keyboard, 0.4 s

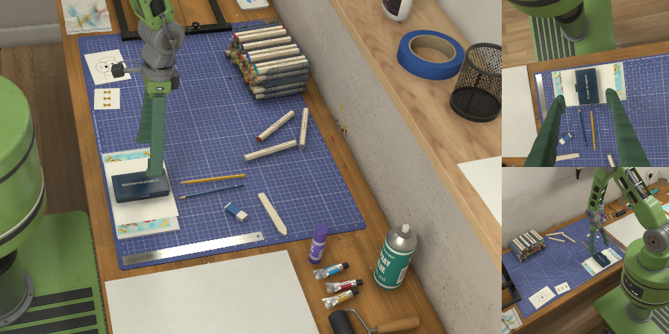R -146 1180 1201, -8 99 -13, -28 10 95, 110. Camera 1306, 6 71 70, 100 -8 0

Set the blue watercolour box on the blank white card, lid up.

> d34 r43 w6
